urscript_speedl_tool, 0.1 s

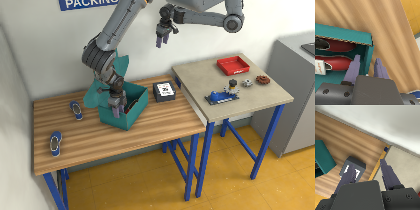R 29 797 1497, -13 99 9, 60 0 80, 57. L -200 968 1063, 0 100 1, -42 1 -91, 34. Base. Camera 1083, 0 65 76, 100 0 0

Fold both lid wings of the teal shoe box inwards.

speedl(in_tool([0.000, 0.000, 0.000, 0.00, 0.00, 0.00]), a=5) # right
rq_move(134) # right
speedl(in_tool([0.000, 0.000, 0.000, 0.00, 0.00, 0.00]), a=5) # left
rq_move(162) # left
set_base([0.000, 0.000, 0.00])
